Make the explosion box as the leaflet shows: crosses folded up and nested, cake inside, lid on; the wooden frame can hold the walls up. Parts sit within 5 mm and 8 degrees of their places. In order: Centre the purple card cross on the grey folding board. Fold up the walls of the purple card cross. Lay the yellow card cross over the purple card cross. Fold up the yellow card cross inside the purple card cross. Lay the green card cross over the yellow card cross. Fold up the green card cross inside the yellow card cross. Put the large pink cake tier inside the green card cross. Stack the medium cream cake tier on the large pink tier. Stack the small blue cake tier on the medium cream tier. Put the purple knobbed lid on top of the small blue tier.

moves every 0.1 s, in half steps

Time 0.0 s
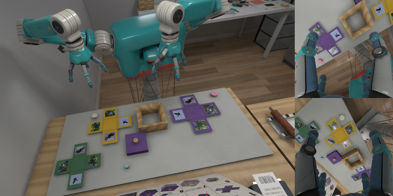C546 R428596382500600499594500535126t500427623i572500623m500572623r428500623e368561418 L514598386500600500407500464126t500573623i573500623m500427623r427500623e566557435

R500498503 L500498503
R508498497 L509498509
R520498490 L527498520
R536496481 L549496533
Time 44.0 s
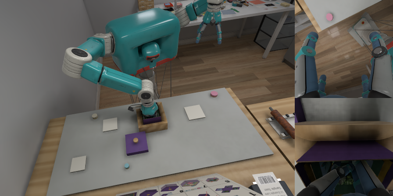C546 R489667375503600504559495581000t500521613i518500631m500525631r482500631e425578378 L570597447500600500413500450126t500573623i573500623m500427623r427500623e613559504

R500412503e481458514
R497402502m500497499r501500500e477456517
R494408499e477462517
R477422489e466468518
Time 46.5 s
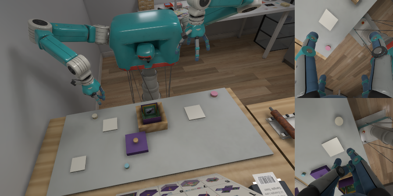C546 R422639387505600502589495546000t500521612i518500631m500525630r483500631e369567432 L543597416500600499400500494126t500573623i573500623m500427623r427500623e607559449

B498480480
R502498499
hold
Rm500496499
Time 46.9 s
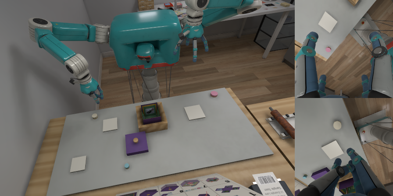C546 R420639389505600502589495545000t500521612i518500631m500525630r483500631e368567436 L542597416500600500400500495126t500573623i573500623m500427623r427500623e605559446

L500498503
R500498500
hold
hold
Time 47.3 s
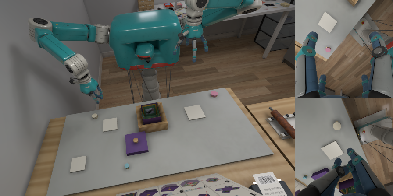C546 R420639389505600502590495544000t500521612i518500631m500524630r483500631e368567437 L541597416500600500400500496126t500573623i573500623m500427623r427500623e605559446

hold
hold
L511514502500502500500t500497500i497500500m500503500r504500500 B500500500
L524532505500506500500t500488500i488500500m500512500r512500500
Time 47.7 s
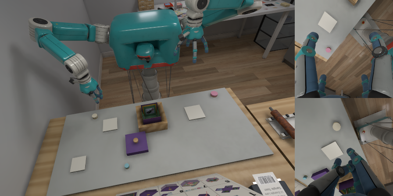C546 R419639390505600503590495544000t500521612i518500631m500524630r483500631e368567437 L542600416500600500400500498126t500571623i571500623m500429623r430500623e606559446

L539554509500512500500t500488500i488500500m500512500r512500500
R503496500 L552570507500514500500t500490500i489500500m500511500r511500500
L557580503500514500500t500493500i489500500m500511500r511500500
R503498500 L558580508500514500500t500494500i489500500m500511500r511500500
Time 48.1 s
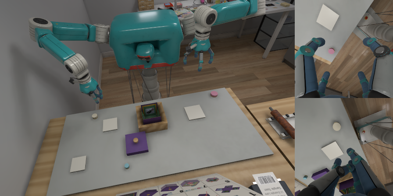C546 R420639389505600502590495544000t500521612i518500631m500524630r483500631e368567437 L554616416500600500400500508101t500558624i556500624m500444624r444500624e615567451

L557580510500514500500t500495500i489500500m500511500r511500500
L556580509500514500500t500495500i489500500m500511500r511500500e539530543
L555580504500516500500t500494500i489500500m500511500r511500500
L555580504500516500500t500492500i489500500m500511500r512500500
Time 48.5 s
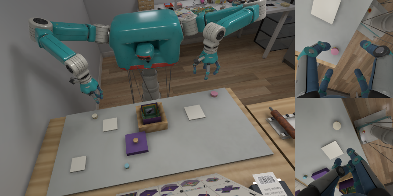C546 R420639389505600502590495544000t500521612i518500631m500524630r483500631e368567436 L566634418500600500402500519081t500551624i543500624m500457624r457500624e623575460

R497496502 L555582504498516501500t500491500i488500500m500512500r512500500
L554580505498516501500t500491500i495500500m500505500r505500500
R498498504 L554578505500516500500t500491500i494500500m500506500r505500500
L552574504500514500500t500495499i498500499m500502499r502500499
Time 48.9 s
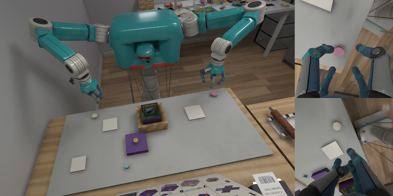C546 R420639389505600502590495544000t500521612i518500631m500524630r483500631e368567437 L578652418500600500405500530062t500540624i535500624m500465624r465500624e628581467

L542560504500510500500t500493498i485500496m500515496r514500496
L530542503500508500500t500497500i499500500m500501500r501500500
L514520502t500496500
L504504502t500497500i499500500m500501500r501500500
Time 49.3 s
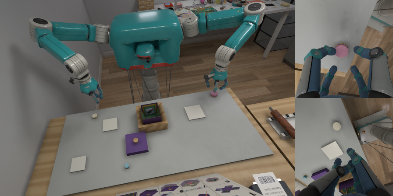C546 R420639389505600502590495544000t500521612i518500631m500524630r483500631e368567437 L584660419500600501406500535053t500536623i531500623m500469623r469500623e630584470

Lt500497500i503500500m500497500r497500500
Lr498500500
L500500500
L502516496
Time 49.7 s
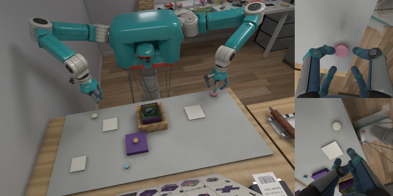C546 R420639389505600502590495544000t500521612i518500631m500524630r483500631e368567437 L584661418500600500406500535053t500533623i533500623m500467623r467500623e630584470

L505536494
L504544495e497512482
L502542499
L500524500
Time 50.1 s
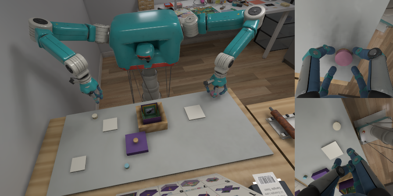C546 R420639389505600502590495544000t500521612i518500631m500524630r483500631e368567437 L584669417500600500406500535053t500533623i533500623m500467623r467500623e629587466

hold
hold
hold
Lt500496500i496500500m500504500r505500500
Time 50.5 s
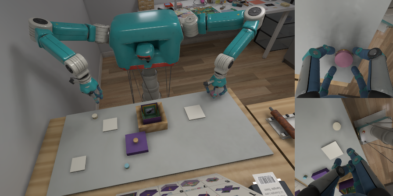C546 R420639389505600502590495544000t500521612i518500631m500524630r483500631e368567437 L584671417500600500406500535053t500533623i533500623m500467623r467500623e629588466

hold
Lt500496500
Lt500496500i496500500m500504500r505500500
Lt500496500i496500500m500504500r504500500
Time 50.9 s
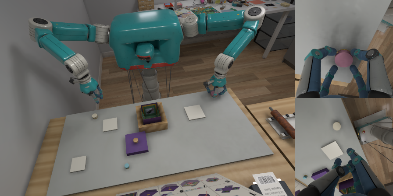C546 R420639389505600502590495544000t500521612i518500631m500524630r483500631e368567437 L584671417500600500406500535043t500527623i529500623m500471623r472500623e629588466

Lt500496500r504500500
Lt500496500i496500500m500504500r505500500
Lt500496500i496500500m500504500
Lt500496500r505500500
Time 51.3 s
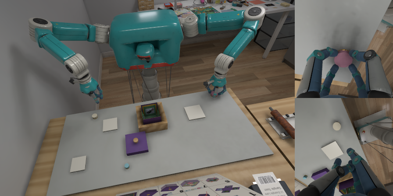C546 R420639389505600502590495544000t500521612i518500631m500524630r483500631e368567437 L584670417500600500406500535036t500524623i526500623m500474623r476500623e629588466

Lt500499499i498500499m500502499r503500499
Lt500498499i497500499m500504499r505500498
Lr504500498
Lm500503499
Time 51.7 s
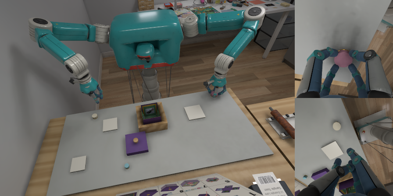C546 R420639389505600502590495544000t500521612i518500631m500524630r483500631e368567437 L584670417500600500406500535036t500524623i525500623m500475623r477500623e629588466

hold
hold
L497478500
L490458497500502500500
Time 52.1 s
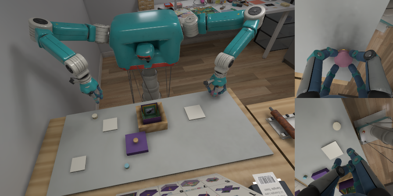C546 R420639389505600502590495544000t500521612i518500631m500524630r483500631e368567437 L584668417500600500406500535036t500524623i525500623m500475623r477500623e629587466

L465450486500504500500
L435452476500506500500
L415460465500508500500
L407468461500508500500
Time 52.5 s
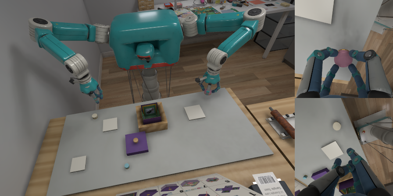C546 R420639389505600502590495544000t500521612i518500631m500524630r483500631e368567437 L569659411500600500408500540036t500524623i525500623m500475623r477500623e625586457

L407474461500508500500e447500415
L406476462500508500500e439496416
L404476461497506500500
L404476461498506501500
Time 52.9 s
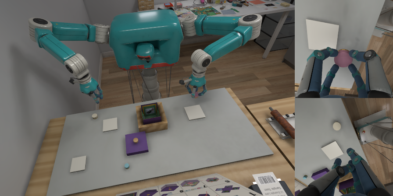C546 R420639389505600502590495544000t500521612i518500631m500524630r483500631e368567437 L548654402500600500410500544036t500524623i525500623m500475623r477500623e612586439

L407476461500508500500
L404476461500508500500
L404476461498508501500
L404476461498508501500
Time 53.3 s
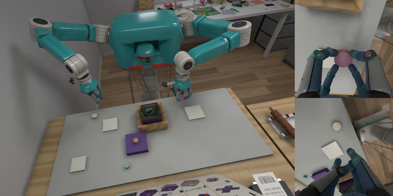C546 R420639389505600502590495544000t500521612i518500631m500524630r483500631e368567437 L527649393500600500413500550036t500524623i525500623m500475623r477500623e595586425

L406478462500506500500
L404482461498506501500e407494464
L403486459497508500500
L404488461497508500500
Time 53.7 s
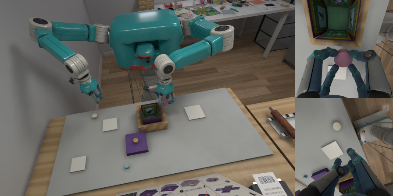C546 R420639389505600502590495544000t500521612i518500631m500524630r483500631e368567437 L506646384500600500416500554036t500524623i525500623m500475623r477500623e574586417

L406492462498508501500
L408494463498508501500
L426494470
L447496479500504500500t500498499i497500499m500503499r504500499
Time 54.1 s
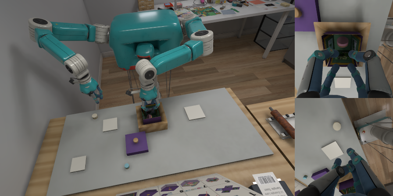C546 R420639389505600502590495544000t500521612i518500631m500524630r483500631e368567437 L490645378500600500418500558032t500522622i524500622m500477622r479500622e552588414

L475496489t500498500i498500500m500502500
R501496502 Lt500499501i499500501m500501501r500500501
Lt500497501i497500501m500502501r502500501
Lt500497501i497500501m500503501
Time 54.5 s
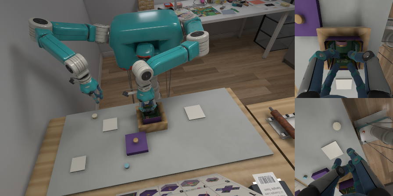C546 R420639389505600502590495544000t500521612i518500631m500524630r483500631e368567437 L487645376500600500419500559028t500520623i521500623m500478623r481500623e548589415

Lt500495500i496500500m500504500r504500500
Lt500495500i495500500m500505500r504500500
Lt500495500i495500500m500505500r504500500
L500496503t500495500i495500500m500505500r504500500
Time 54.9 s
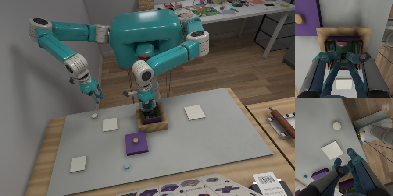C546 R420639389505600502590495544000t500521612i518500631m500524630r483500631e368567437 L487645376500600500419500559018t500514623i516500623m500483623r485500623e548589415

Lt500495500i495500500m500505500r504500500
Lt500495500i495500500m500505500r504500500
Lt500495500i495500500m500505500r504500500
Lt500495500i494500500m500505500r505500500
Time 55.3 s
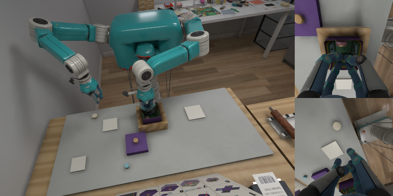C546 R420639389505600502590495544000t500521612i518500631m500524630r483500631e368567437 L487645376500600500419500559006t500508623i511500624m500489623r489500623e548588415

Lt500495500i494500500m500505500r505500500
Li496500500r503500500
L500504500498500501500t500508499i505500499m500495499r495500499
L503516500498500504500t500508499
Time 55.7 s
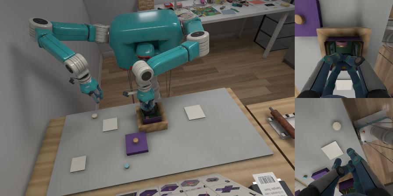C546 R420639389505600502590495544000t500521612i518500631m500524630r483500631e368567437 L487646376499600500419500559006t500509624i510500624m500490623r489500623e548589415

L504528499498498507500m500495500r495500500
L504536499497498510500
L503542498497500510500
L504542499496500508500
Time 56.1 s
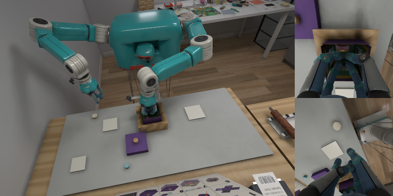C546 R420639389505600502590495544000t500521612i518500631m500524630r483500631e368567437 L487655375493600498419495558015t500514623i514500623m500486623r486500623e552594414

L503536500498500507500
L501528502498500504500
L500520500
L500514500
